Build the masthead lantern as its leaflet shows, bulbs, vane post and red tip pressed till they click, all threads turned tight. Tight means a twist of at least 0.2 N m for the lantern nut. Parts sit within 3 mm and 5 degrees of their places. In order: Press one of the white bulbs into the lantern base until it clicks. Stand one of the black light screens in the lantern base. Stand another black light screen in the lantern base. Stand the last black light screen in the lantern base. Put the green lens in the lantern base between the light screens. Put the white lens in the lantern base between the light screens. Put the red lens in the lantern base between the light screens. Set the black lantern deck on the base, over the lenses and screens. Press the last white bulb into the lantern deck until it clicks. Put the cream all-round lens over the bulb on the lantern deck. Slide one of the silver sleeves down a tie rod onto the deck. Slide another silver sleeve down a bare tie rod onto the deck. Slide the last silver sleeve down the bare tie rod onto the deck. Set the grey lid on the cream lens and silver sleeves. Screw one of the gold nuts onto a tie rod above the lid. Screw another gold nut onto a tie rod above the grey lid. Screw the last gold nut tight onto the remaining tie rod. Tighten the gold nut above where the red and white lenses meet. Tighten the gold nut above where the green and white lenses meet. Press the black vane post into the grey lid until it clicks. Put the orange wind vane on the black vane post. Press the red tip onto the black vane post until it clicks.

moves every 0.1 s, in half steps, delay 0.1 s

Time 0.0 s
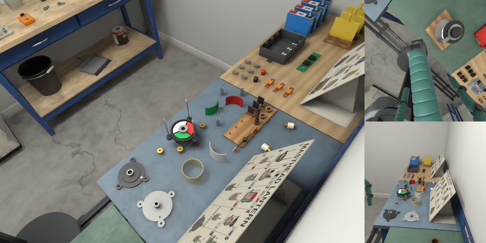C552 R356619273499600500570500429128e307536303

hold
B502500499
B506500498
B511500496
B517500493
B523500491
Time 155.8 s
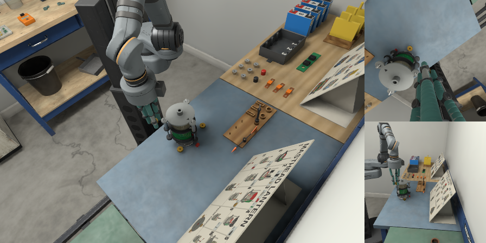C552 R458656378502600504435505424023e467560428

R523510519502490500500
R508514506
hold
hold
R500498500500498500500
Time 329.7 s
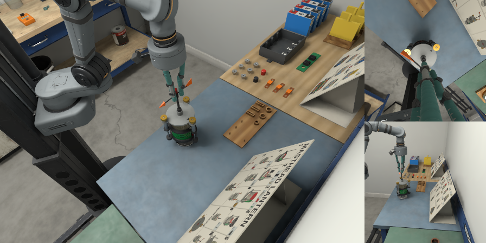C552 R477640387499600500570500429026e423558407

hold
hold
R500496500
R502480498
R504464496
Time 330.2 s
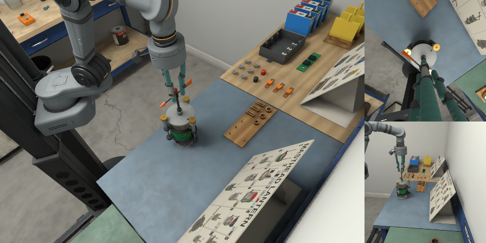C552 R477639387499600500570501429030e423558407

R502450498
R500438500500500500540
R500430500
R500430500
R502446500
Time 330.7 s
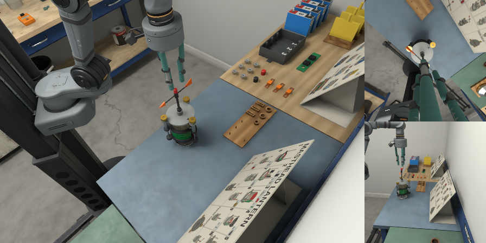C552 R477623387500600499570500429040e423558406

R502466502
R500484502
R500496500
hold
hold
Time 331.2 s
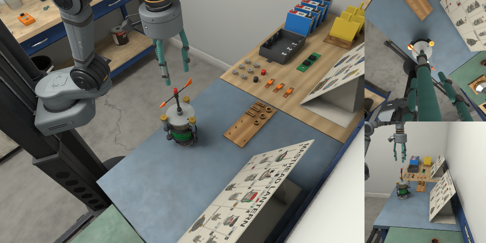C552 R478616387499600499570500429070e424558404

hold
hold
hold
hold
hold
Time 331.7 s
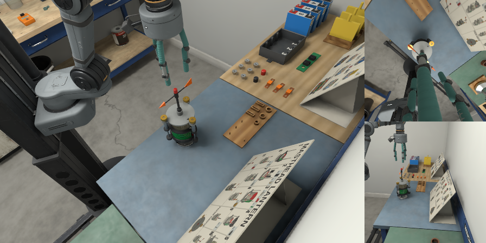C552 R478616387499600499570500429070e425558404

hold
hold
hold
hold
hold
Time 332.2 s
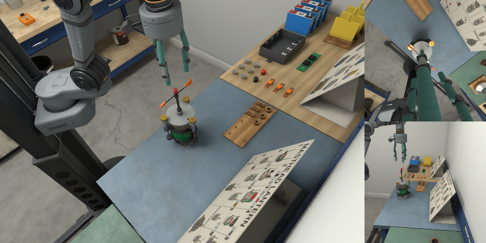C552 R478616387499600499570500429070e425558404

done
